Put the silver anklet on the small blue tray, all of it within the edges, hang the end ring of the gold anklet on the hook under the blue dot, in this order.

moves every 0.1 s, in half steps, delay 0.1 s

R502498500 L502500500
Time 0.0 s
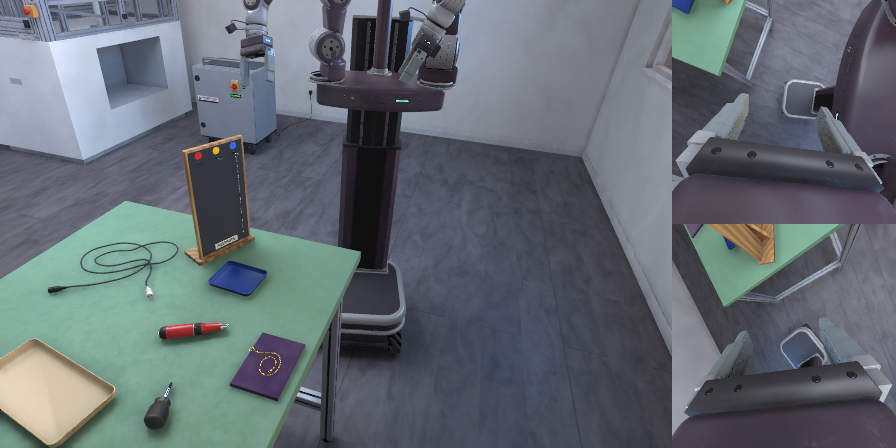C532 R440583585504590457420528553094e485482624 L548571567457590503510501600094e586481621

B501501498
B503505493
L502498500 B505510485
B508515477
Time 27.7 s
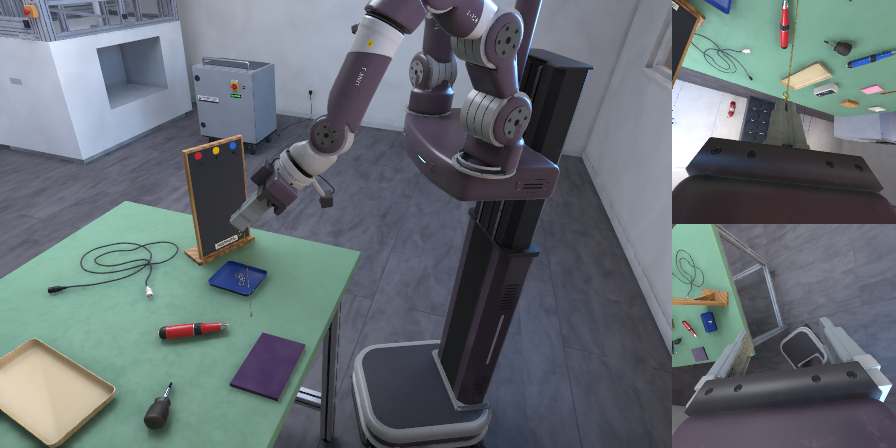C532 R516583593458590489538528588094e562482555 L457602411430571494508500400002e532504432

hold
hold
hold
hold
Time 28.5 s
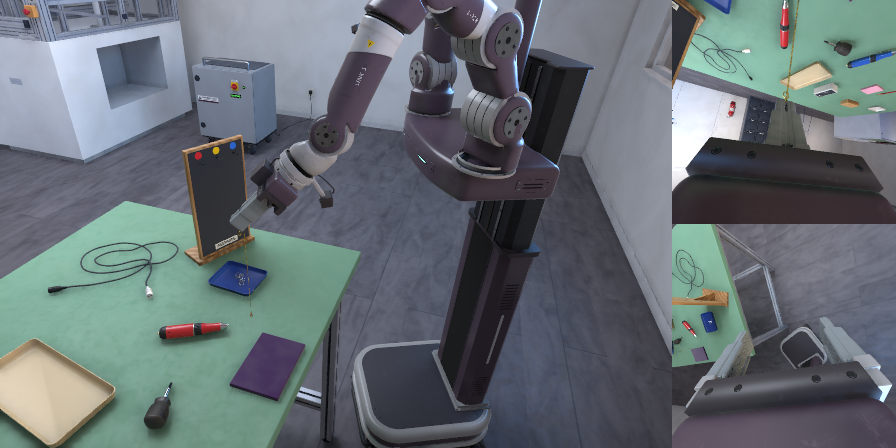C532 R516583593458590489538528588094e562482555 L457602411430571494508500400002e532504432

hold
hold
hold
hold
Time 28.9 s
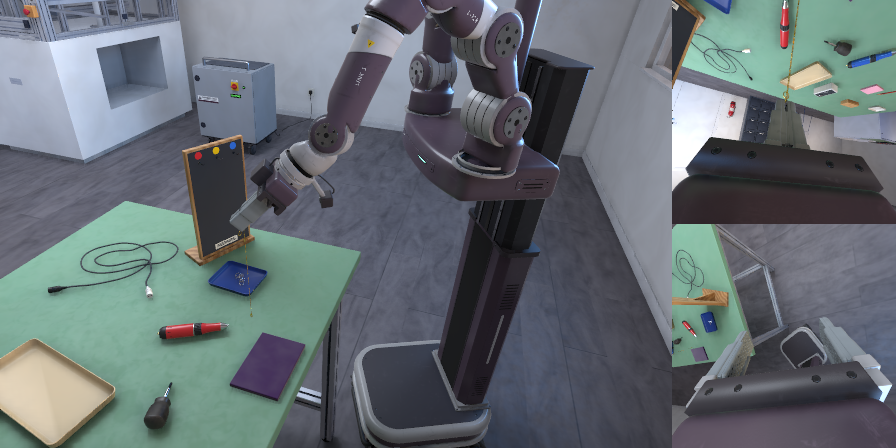C532 R516583593458590489538528588094e562482555 L457602411430571494508500400002e532504432

hold
hold
hold
hold
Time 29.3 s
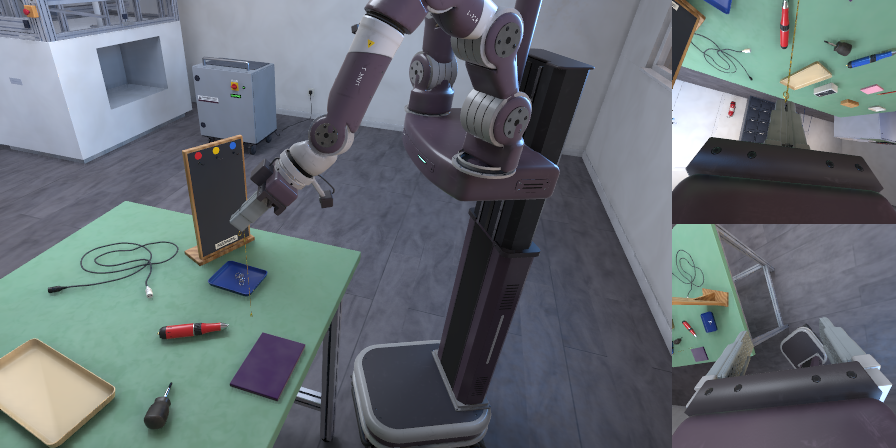C532 R516583593458590489538528588094e562482555 L457602411430571494508500400002e532504432

hold
hold
hold
hold
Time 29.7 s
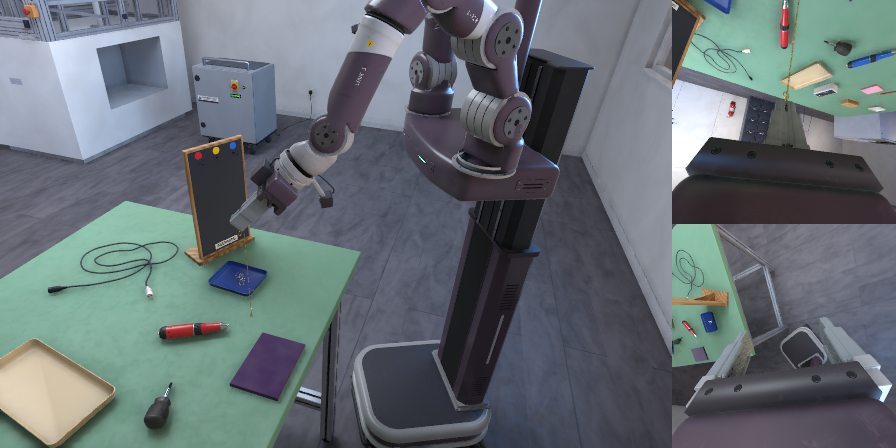C532 R516583593458590489538528588094e562482555 L457602411430571494508500400002e532504432

L500498510500504500500
L499496523500508500500
L498496535500510500500
L496496544500514500500
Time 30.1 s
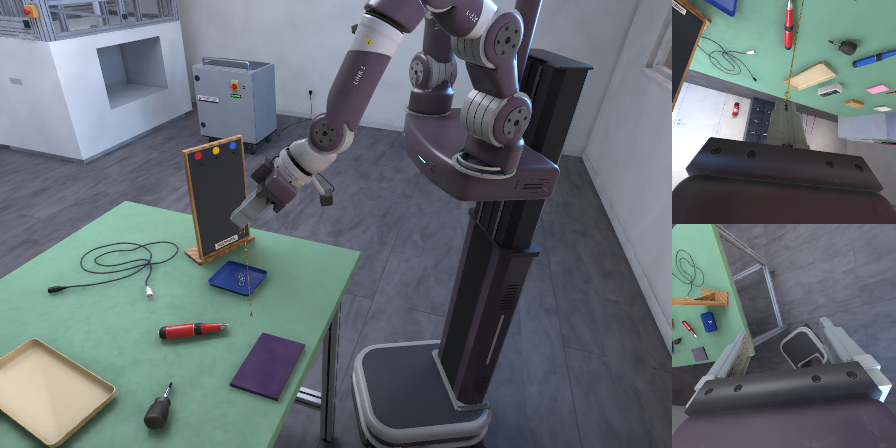C532 R516583593458590489538528588094e562482555 L456602416430571497503499400002e532503434

L496494552500518502500
L496492561500522502500
L494494569502524501500
L494494578502528501500
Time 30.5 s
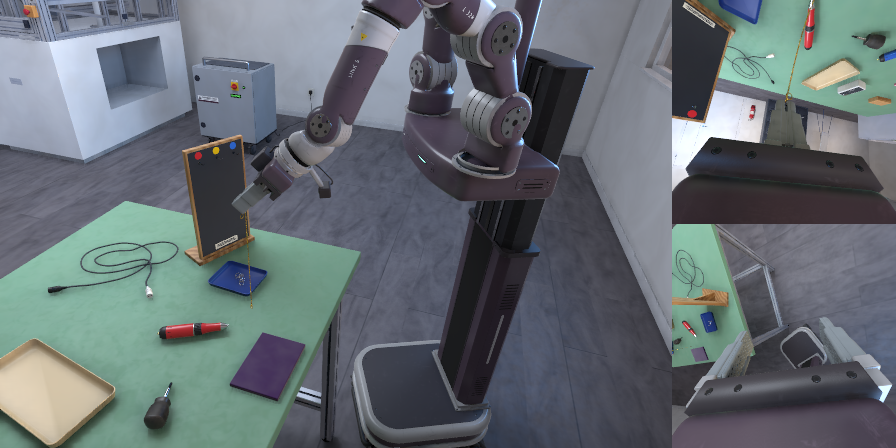C532 R516583593458590489538528588094e562482555 L455601427429571507490499400002e532502436

L494492586501532504500
L494490594502532508500
L497490597504534509500
L500492595506534509500
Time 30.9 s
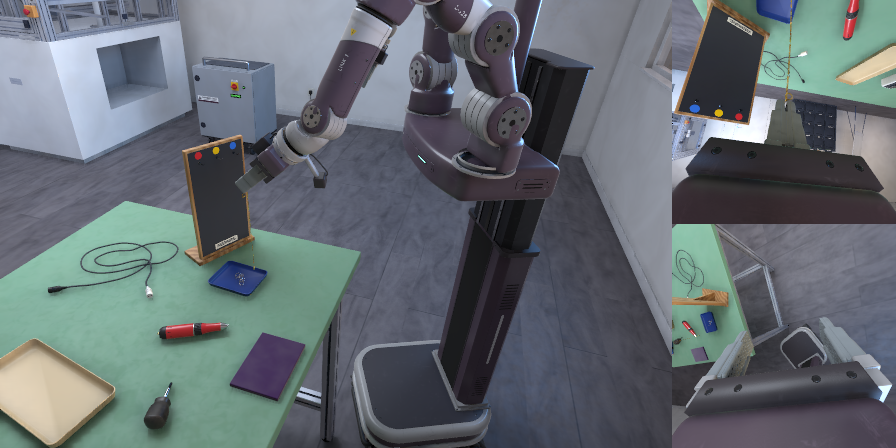C532 R516583593458590489538528588094e562482555 L453599446430568523468500405002e530502441

L504492594507534511500
L508492593507534511500
L512492585507532511500
L511492578509528510500
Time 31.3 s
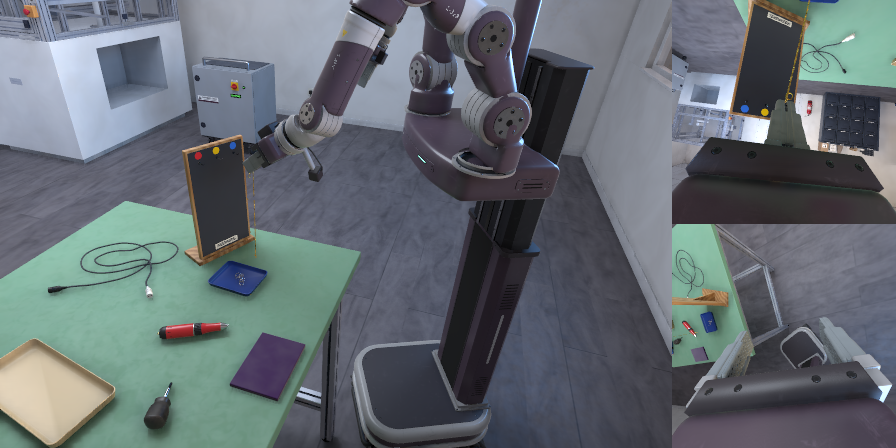C532 R516583593458590489538528588094e562482555 L454598469434561545443500418002e528503447

L503494571508524508500
L491496566506518507500
L476496553503510505500
L469496542
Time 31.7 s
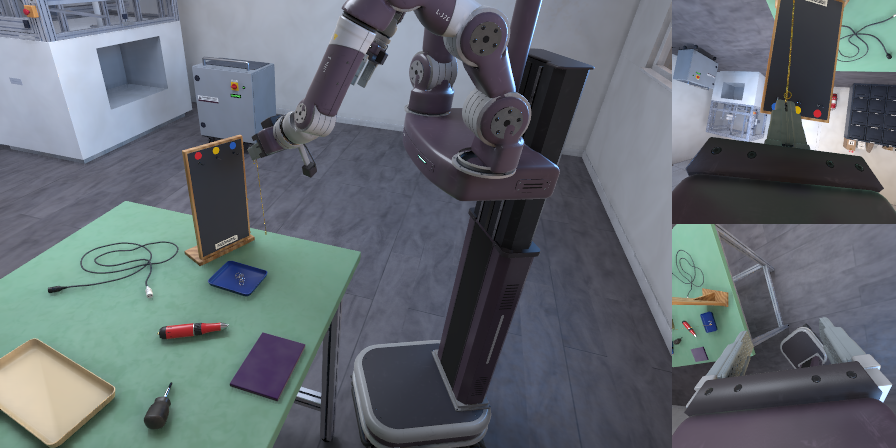C532 R516583593458590489538528588094e562482555 L452597483438556556433500426002e524506452

L469496532
L473498525
L480498519
L487496513
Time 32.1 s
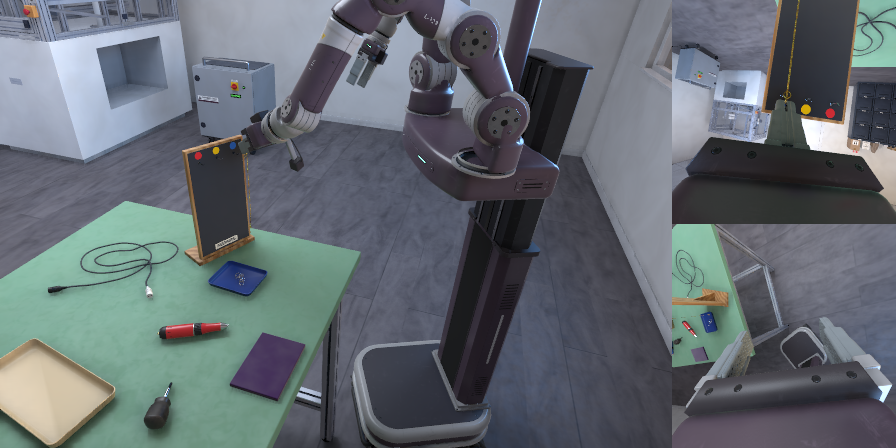C532 R516583593458590489538528588094e562482555 L445597490438555556433500426002e521509456

L492498508
L495498505
hold
hold
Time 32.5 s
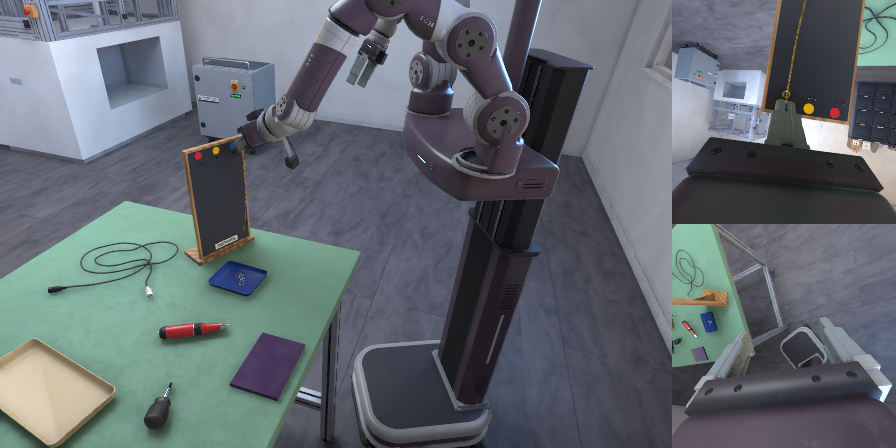C532 R516583593458590489538528588094e562482555 L444597491438555556433500426002e521509457

hold
hold
hold
L503498495
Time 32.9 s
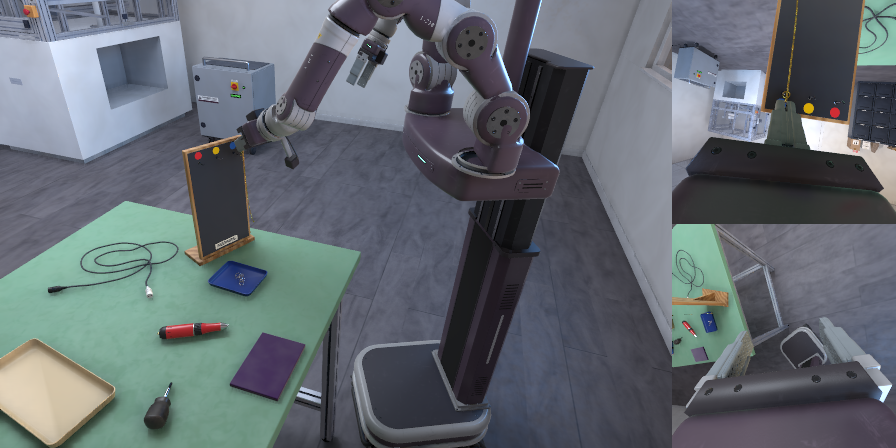C532 R516583593458590489538528588094e562482555 L444597491438555556433500426002e521509457

hold
hold
hold
hold
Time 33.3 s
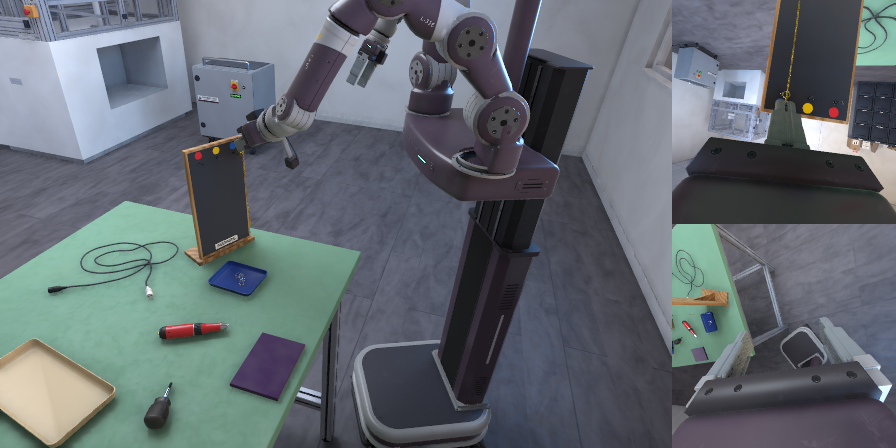C532 R516583593458590489538528588094e562482555 L444597491438555556433500426002e521509457

hold
hold
hold
hold
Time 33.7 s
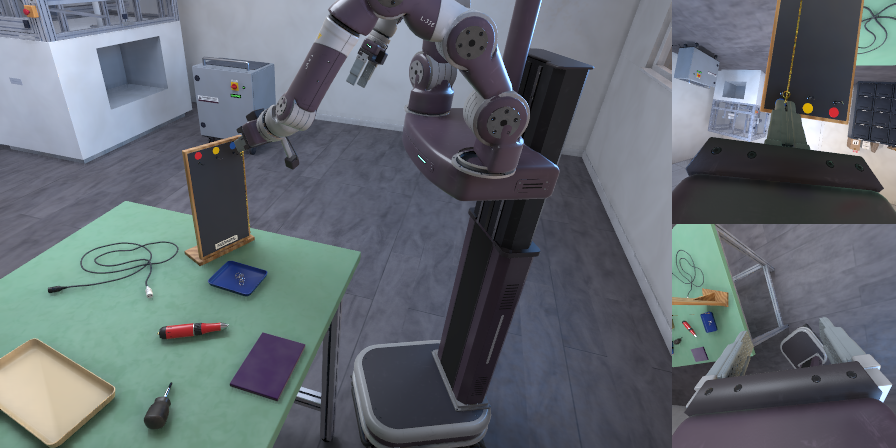C532 R516583593458590489538528588094e562482555 L444597491438555556433500426002e521509457

hold
hold
hold
hold
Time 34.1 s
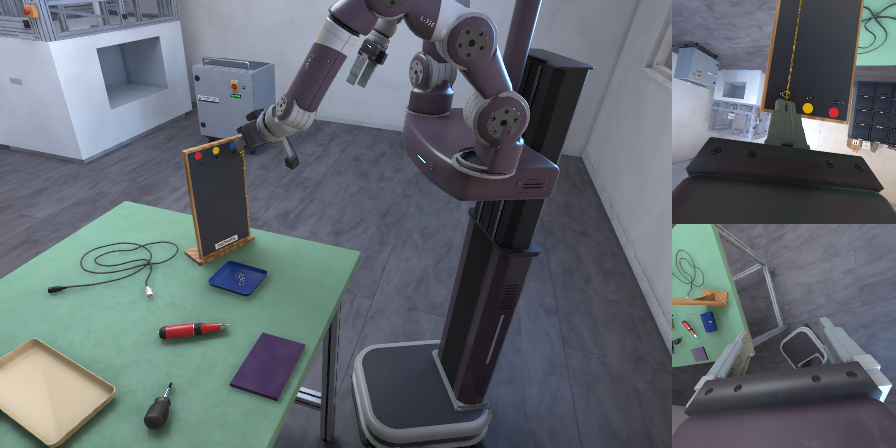C532 R516583593458590489538528588094e562482555 L444597491438555556433500426002e521509457

hold
hold
hold
hold
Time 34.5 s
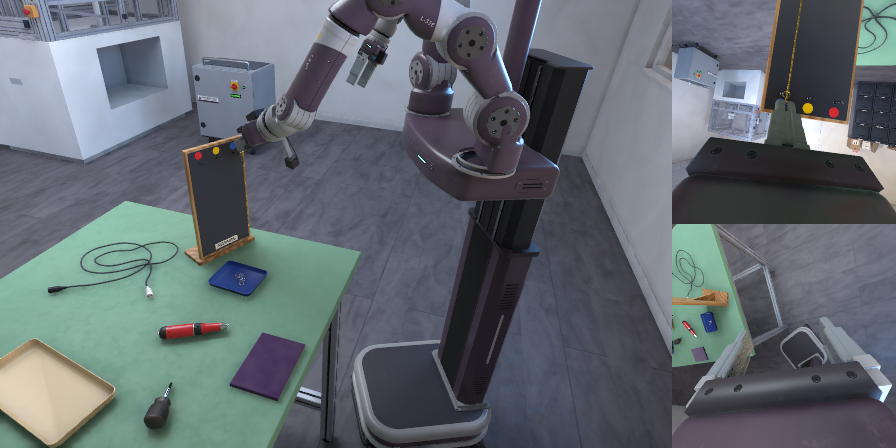C532 R516583593458590489538528588094e562482555 L444597491438555556433500426002e521509457

L500500502
L498500507
L496500507
L496500507
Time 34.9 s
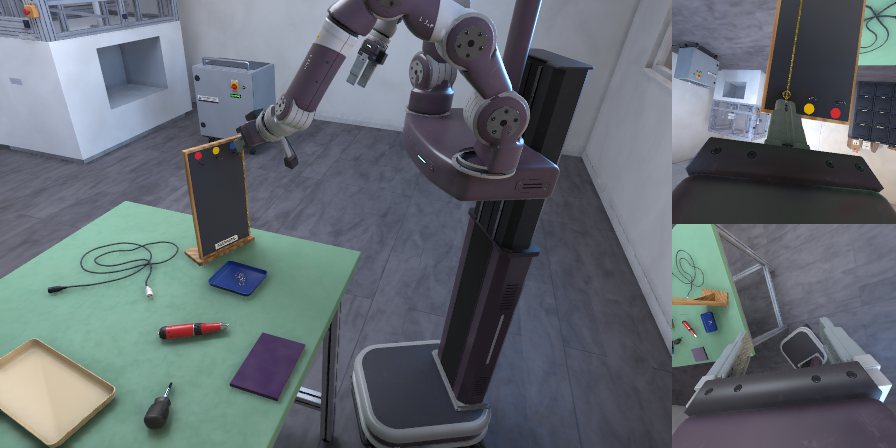C532 R516583593458590489538528588094e562482555 L443597492438555556433500426002e520510457

L498500507
L497500505
L497498505
L499498502
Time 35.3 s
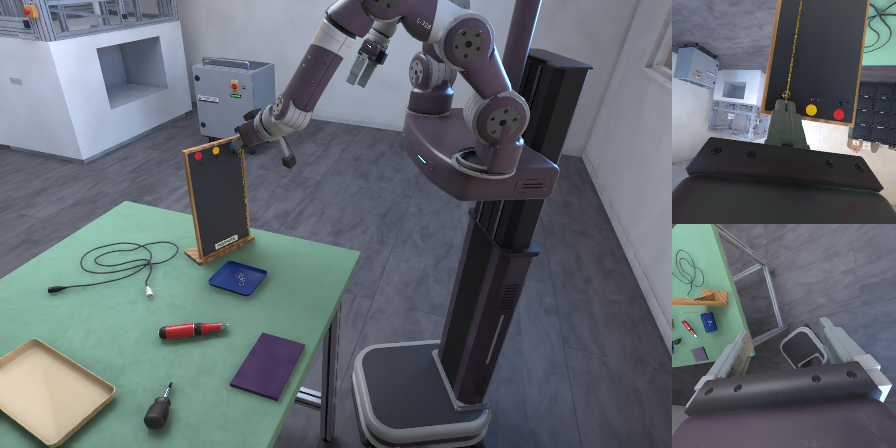C532 R516583593458590489538528588094e562482555 L442597494438555556433500426002e519511458

L499498502
L499498502
L499500502
L499502502
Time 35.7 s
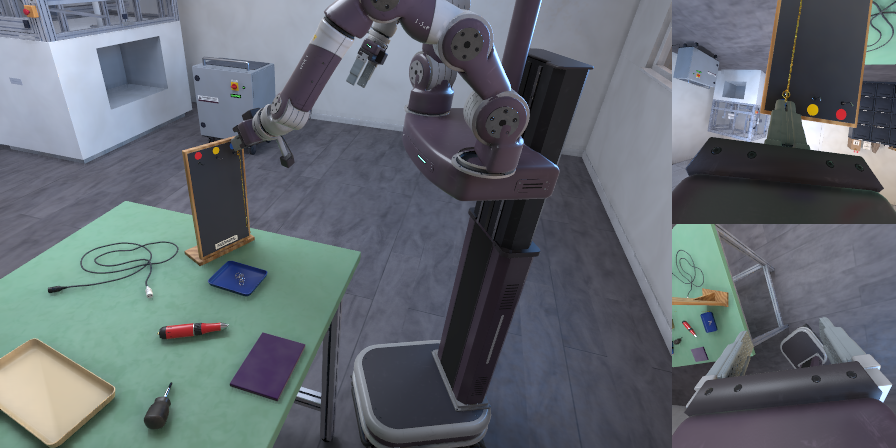C532 R516583593458590489538528588094e562482555 L441597494438555556433500426002e519511459

L499502502
L499502502
L500502500
L500502500
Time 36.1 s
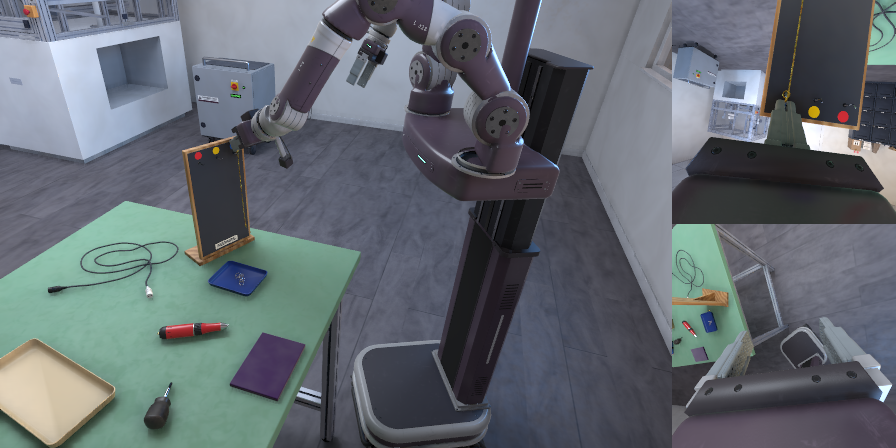C532 R516583593458590489538528588094e562482555 L440599495438555556433500426002e518512459

hold
hold
hold
hold
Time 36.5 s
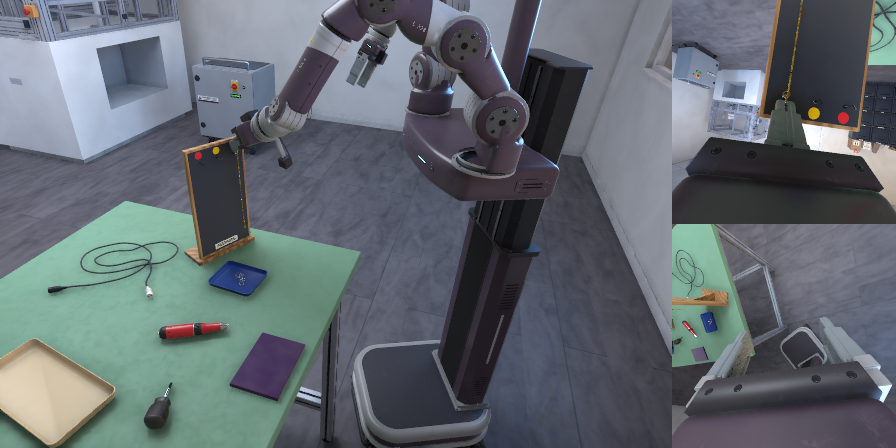C532 R516583593458590489538528588094e562482555 L440599495438555556433500426002e518512459

hold
hold
hold
hold
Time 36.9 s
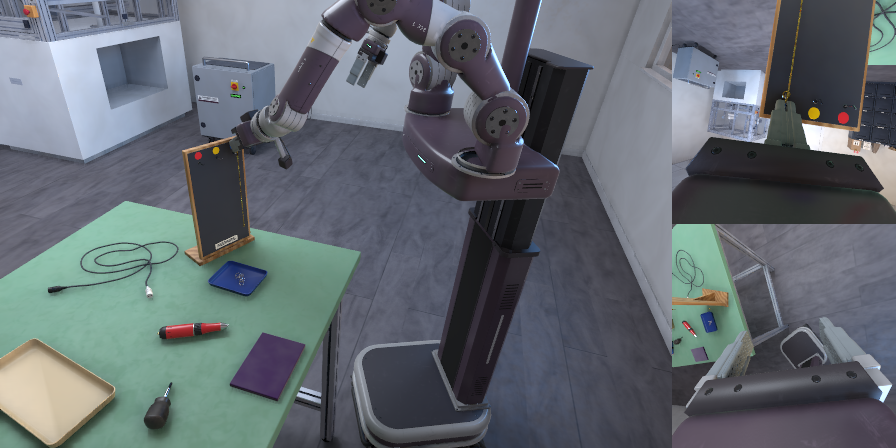C532 R516583593458590489538528588094e562482555 L440599495438555556433500426002e518512459

hold
L502498500500502500538
hold
hold
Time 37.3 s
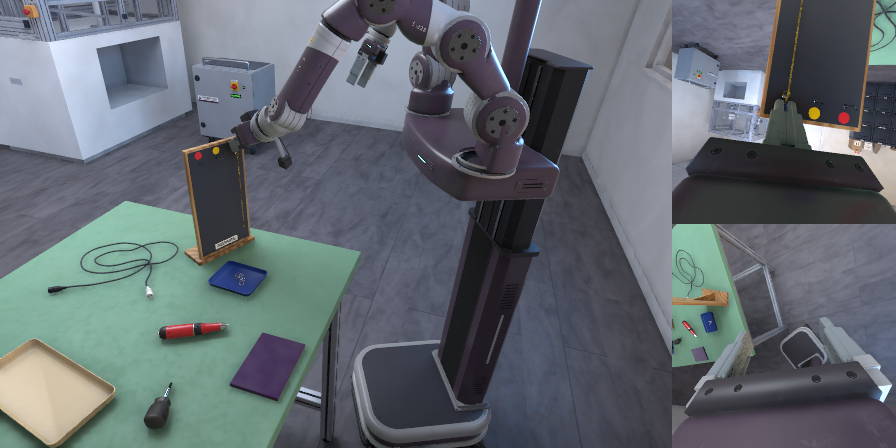C532 R516583593458590489538528588094e562482555 L440599495439555556432500427020e518512459

L503498497
hold
hold
L505496497
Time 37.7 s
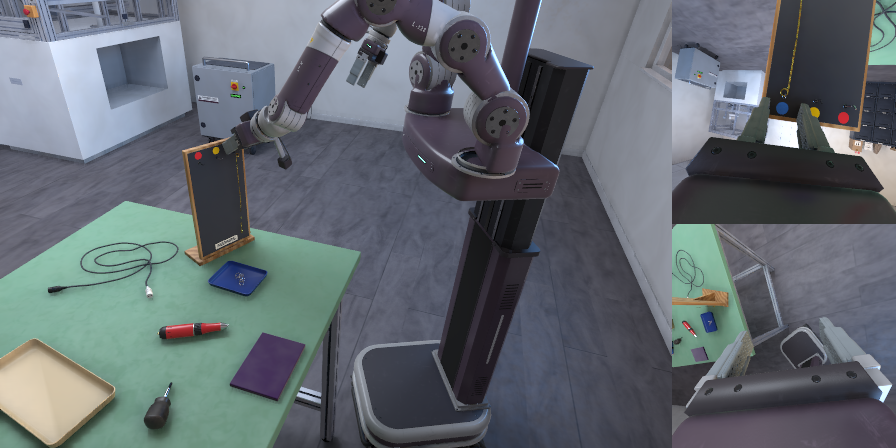C532 R516583593458590489538528588094e562482555 L440599495439555557432500427040e518512459

L512492491
L519486483
L525480477500500498500
L532478472497500497500
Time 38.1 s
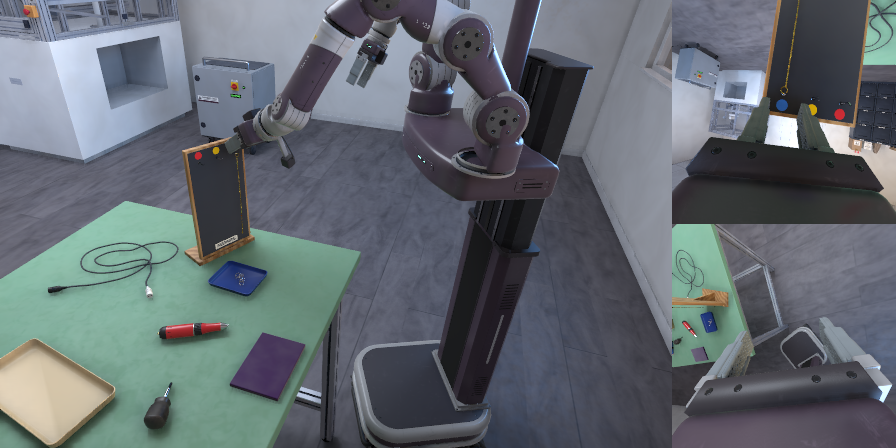C532 R516583593458590489538528588094e562482555 L443596492439556556432500427040e520509457

L539476464494500493500
L544476459491500490500
L545476458488500486500
L545476458487502487500
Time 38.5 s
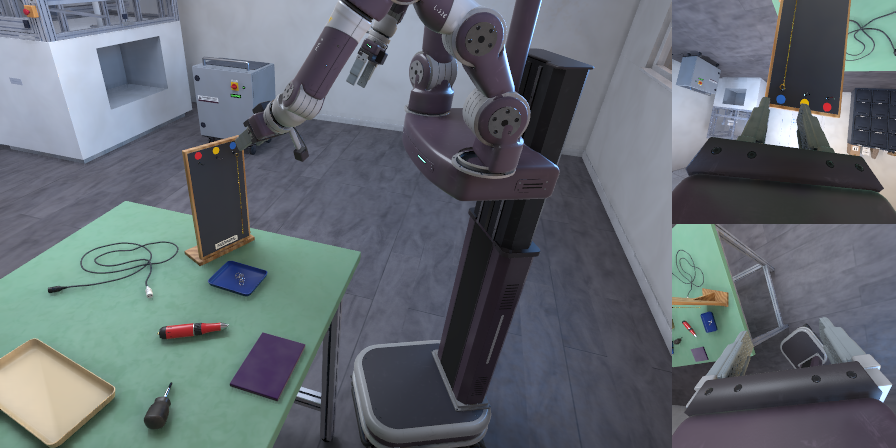C532 R516583593458590489538528588094e562482555 L452591484443563553432500426040e528501454

L541480463489502488500
L532484470491500490500
L522488478492500492500
L515494486494500493500
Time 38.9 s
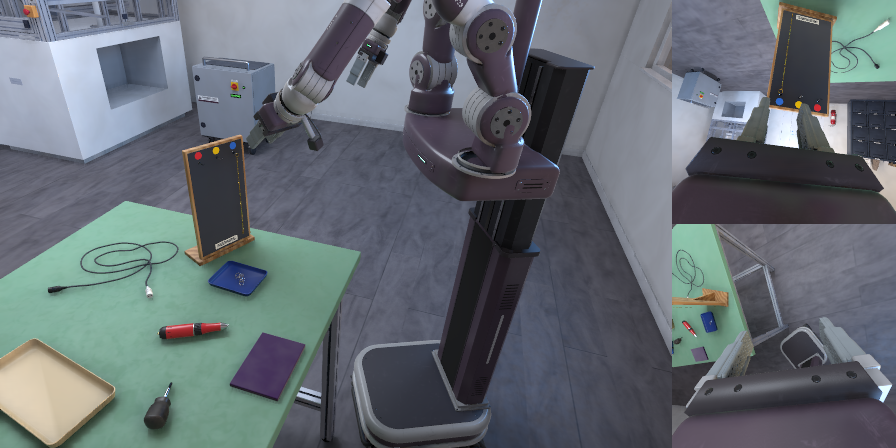C532 R516583593458590489538528588094e562482555 L459588477448571548432500427040e535495452

L508496492
hold
hold
hold
